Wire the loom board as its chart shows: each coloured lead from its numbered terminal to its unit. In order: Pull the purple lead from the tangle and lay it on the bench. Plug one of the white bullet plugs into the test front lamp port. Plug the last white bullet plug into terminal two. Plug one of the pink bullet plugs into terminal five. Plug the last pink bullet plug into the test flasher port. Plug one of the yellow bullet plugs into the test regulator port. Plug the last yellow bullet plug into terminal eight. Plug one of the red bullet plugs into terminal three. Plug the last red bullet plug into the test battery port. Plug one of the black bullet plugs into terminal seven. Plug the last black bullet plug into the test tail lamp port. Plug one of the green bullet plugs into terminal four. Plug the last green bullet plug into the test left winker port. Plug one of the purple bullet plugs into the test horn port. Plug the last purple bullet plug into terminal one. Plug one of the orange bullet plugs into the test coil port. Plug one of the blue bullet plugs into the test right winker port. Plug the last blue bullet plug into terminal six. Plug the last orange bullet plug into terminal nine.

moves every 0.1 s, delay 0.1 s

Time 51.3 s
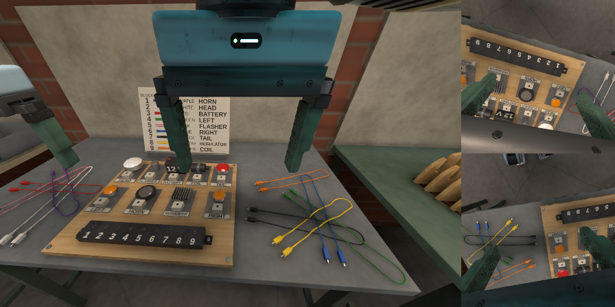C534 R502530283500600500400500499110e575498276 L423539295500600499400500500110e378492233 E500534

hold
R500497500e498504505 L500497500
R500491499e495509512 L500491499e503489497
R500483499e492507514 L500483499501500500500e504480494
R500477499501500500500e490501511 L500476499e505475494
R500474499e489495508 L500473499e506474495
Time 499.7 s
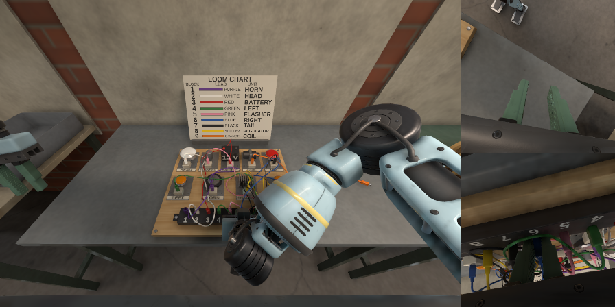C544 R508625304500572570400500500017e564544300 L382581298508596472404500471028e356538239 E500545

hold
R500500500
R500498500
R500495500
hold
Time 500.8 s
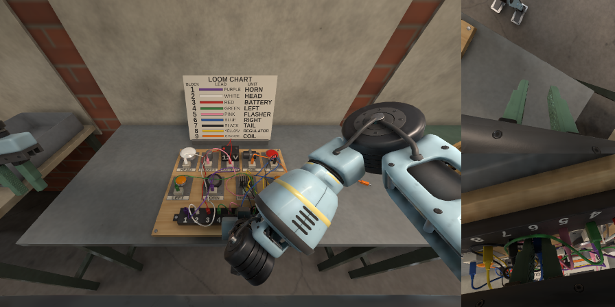C544 R508624304500572570400500500011e564544300 L382581298508596472404500471028e356538239 E500545

hold
hold
R500503500
R500505500
R500507500499500500500
R500509499
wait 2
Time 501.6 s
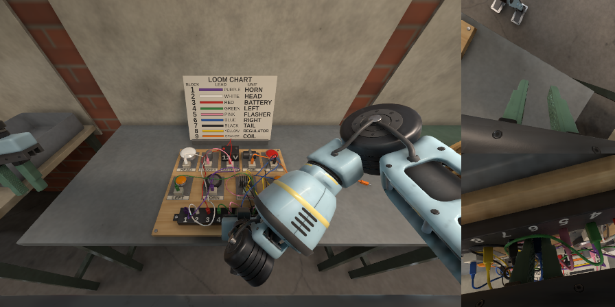C544 R508624305500571571400500500011e564545300 L382581298508596472404500471028e356538240 E500545

R500505500
R500502500
R500501499e501496500
hold
hold
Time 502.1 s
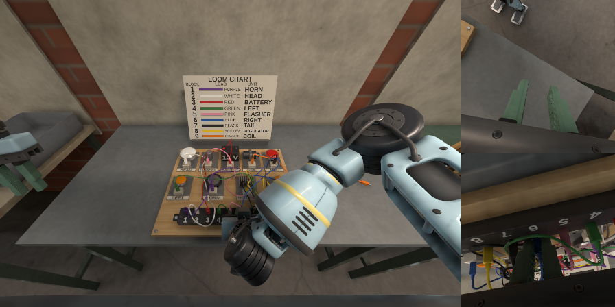C544 R508624304500572570400500500011e564544300 L382581298508596472404500471028e356538239 E500545

R500501499499500500510
hold
hold
hold
R500499500
R500491494
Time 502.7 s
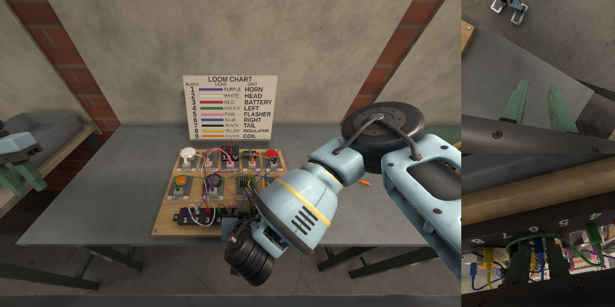C544 R508624304500572569400500500021e564543300 L382581298508596472404500471028e356538239 E500545

R500481488499499500500
R503470487497498500500e509478498
R508464492493496499507e525465496
R518463504486492498500e553457488
R526466517480489498500e573457478
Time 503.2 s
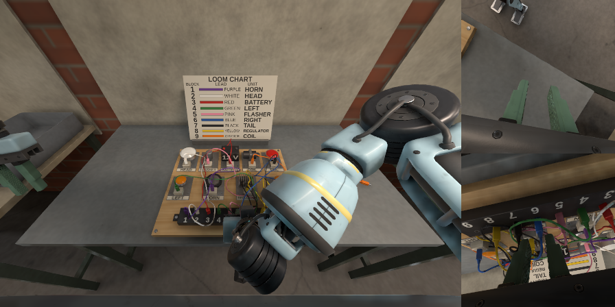C544 R509612299498576565400500496025e569534299 L382581298508596472404500471028e357538239 E500545

R532479528478489498500e572468472 Le501499500
R534492535477490497500e555480473
R535501538477490495500e536493481
R535501539478490495500
R536502539478491494500
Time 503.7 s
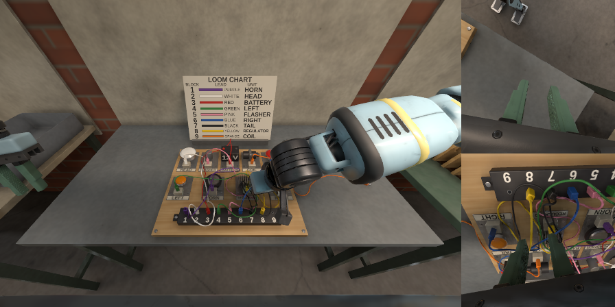C544 R526603314494595530403501477028e599520287 L382581298508596472404500471028e356538239 E500545

R537502539478491493500
R537502537478490492500
R537501535480490492500
R536501532482491491500
R538501529483490491500
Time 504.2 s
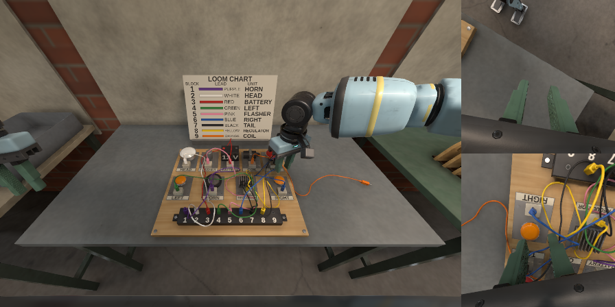C544 R545603334503600491408500461028e599527289 L382581298508596472404500471028e356538239 E500545

R540500525485490491500e470512514
R542499522486490491500
R550498519486487490500
R560501514486485489500
R566500506489483489500
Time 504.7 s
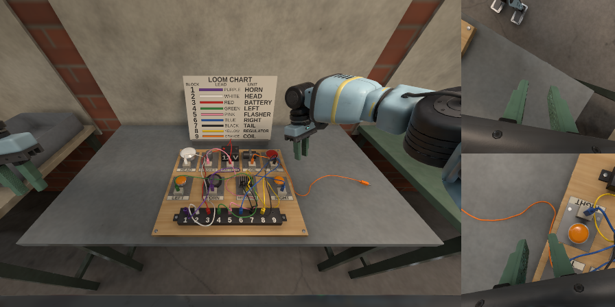C544 R568604347522591465417499444028e584537297 L382581298508596472404500471028e356538240 E500545

R567500495493483491500e521497494
R569500487495483493500e539488487
R566502484496483495500e544487482
R561509486496483494500e538496484
R555517491496484493500e529509488
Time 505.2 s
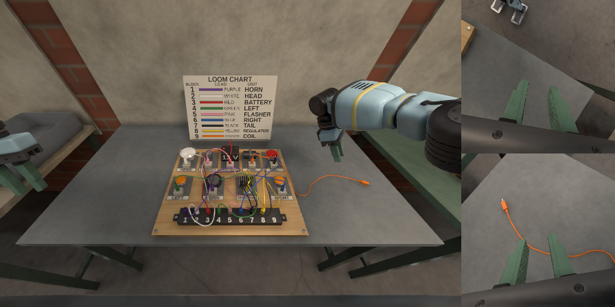C544 R603604345545581464438499421028e595536293 L382581298508596472404500471028e356538239 E500545

R544526498495487491500e513522495
R535532504495489490500e500531501
R524530506496491491500e494530504
R515522506498494493500e492524505
R507512504499497496500e494515503
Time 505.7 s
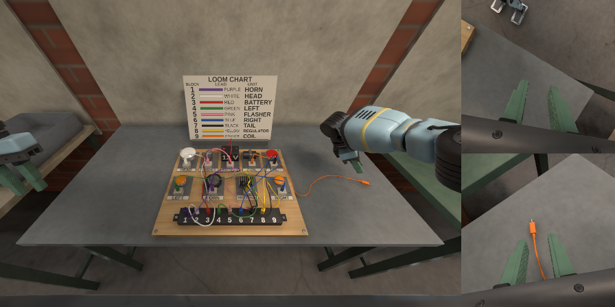C544 R625618343564571470458499409028e601547290 L382581298508596472404500471028e356538239 E500545

hold
hold
R507506497500502498500
R516513494499504497500
R523520492498505496500
